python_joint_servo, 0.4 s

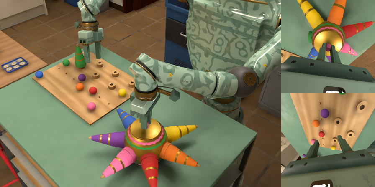R joints 51 84 -51 109 115 -82 -59, 433 -410 991, 23 23 -95, -93 -22 -28, 62. L joints 77 -2 -52 55 103 -138 -157, 574 25 1014, 0 -1 -100, 96 29 0, 16. Torso joints 355. Base. Camera 1050 468 1700, -54 -53 -65, -69 72 -2
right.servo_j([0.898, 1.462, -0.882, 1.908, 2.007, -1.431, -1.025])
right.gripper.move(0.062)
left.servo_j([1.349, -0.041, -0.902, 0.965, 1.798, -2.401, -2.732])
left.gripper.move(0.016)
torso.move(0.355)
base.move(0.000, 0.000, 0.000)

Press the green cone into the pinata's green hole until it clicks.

right.servo_j([0.948, 1.456, -0.864, 1.514, 2.284, -1.759, -0.909])
left.servo_j([1.345, -0.043, -0.900, 0.957, 1.789, -2.395, -2.749])
left.gripper.move(0.000)
